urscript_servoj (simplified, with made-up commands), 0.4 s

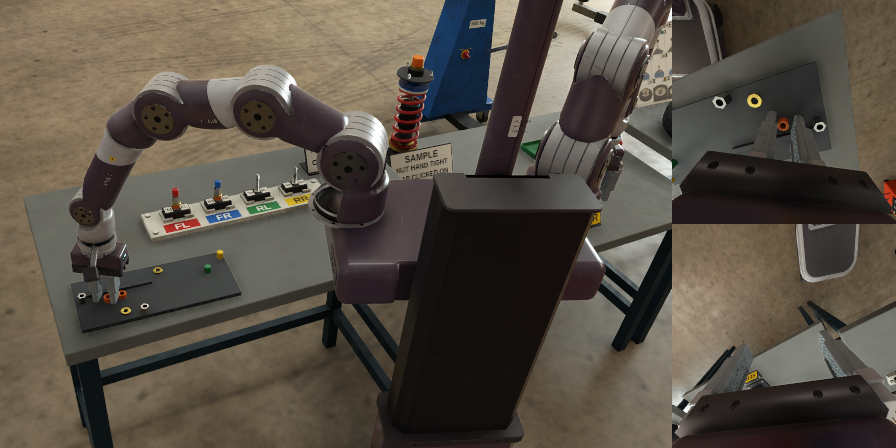R joints 40 17 22 126 0 15 -40, 269 -365 229, 0 0 -100, 0 100 0, 94. L joints 75 66 23 63 0 27 -85, 179 633 34, 0 0 -100, 17 99 0, 23. Torso joints 889. Base. Camera -859 378 1013, 78 -15 -60, -12 -99 9
right: servoj([0.7032, 0.2883, 0.3912, 2.2078, -0.0022, 0.2553, -0.7012])
right: rq_move(0)
left: servoj([1.3105, 1.1560, 0.4056, 1.1044, 0.0069, 0.4766, -1.4898])
left: rq_move(192)
set_torso([0.889])
set_base([0.000, 0.000, 0.0000])

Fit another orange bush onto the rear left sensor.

left: servoj([1.3108, 1.1861, 0.4028, 1.0831, 0.0069, 0.4705, -1.4902])
set_base([0.000, 0.000, 0.0002])
